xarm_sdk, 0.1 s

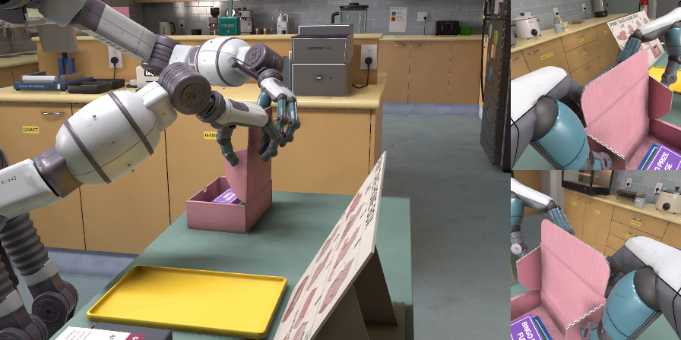R 632 -61 961, 0 46 -89, 91 38 19, 47, tips 21 24 153, 30 91 155, 6 91 155. L 659 109 961, -17 -43 -89, -72 67 -19, 47, tips 20 -24 153, 30 -91 154, 6 -92 154. Base. Camera 820 -1329 1269, -13 96 -26, 99 13 -2
right.set_servo_cartesian([632.0, -60.8, 960.5, 167.7, -24.7, 117.9])
right.set_gripper_position(337)
right.move_thumb(20.5, 23.7, 153.0)
right.move_index(29.9, 91.2, 154.7)
right.move_middle(6.2, 91.3, 154.6)
left.set_servo_cartesian([659.1, 109.0, 960.9, -168.2, -24.6, -137.9])
left.set_gripper_position(338)
left.move_thumb(20.4, -23.6, 152.9)
left.move_index(29.7, -91.0, 154.4)
left.move_middle(5.8, -91.6, 154.2)
base.move(0.0, 0.0, 0.0)

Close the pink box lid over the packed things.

right.set_servo_cartesian([621.2, -58.4, 957.1, 163.4, -24.3, 120.6])
right.set_gripper_position(331)
right.move_thumb(20.9, 24.6, 152.9)
right.move_index(30.2, 90.7, 154.2)
left.set_servo_cartesian([646.6, 110.8, 958.3, -163.4, -24.5, -140.6])
left.set_gripper_position(330)
left.move_thumb(22.0, -25.2, 152.9)
left.move_index(29.6, -90.6, 154.4)
left.move_middle(5.4, -91.8, 154.4)
base.move(-0.2, 0.1, 0.0)
